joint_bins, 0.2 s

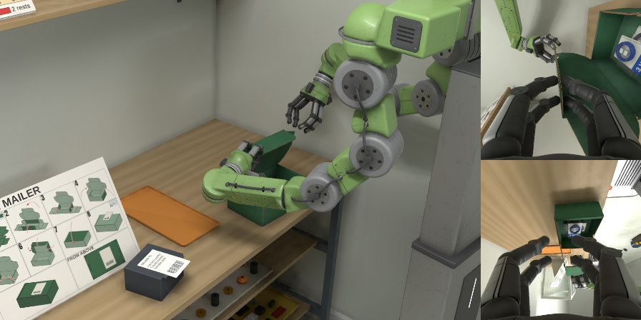R joints 15 14 39 52 92 -139 -130, 574 -178 208, 4 60 -80, -100 3 -2, 34, tips 19 -25 147, 18 25 147, -18 24 146, -18 -24 146. L joints 19 -16 44 52 119 -104 -75, 520 82 212, 38 -92 -7, 11 12 -99, 3, tips 19 7 145, 18 -12 146, -18 -8 145, -18 11 146. Torso joints 802. Base. Camera -657 1293 1091, 63 -62 -47, -69 -72 3

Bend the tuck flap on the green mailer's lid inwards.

128 128 128 128 128 128 128 69 128 128 128 128 128 128 128 128 128 128 128 128 127 124 143 126 120 125 188 54 128 137 128 128 118 128 128 116 128 128 135 128 128 128 128 128
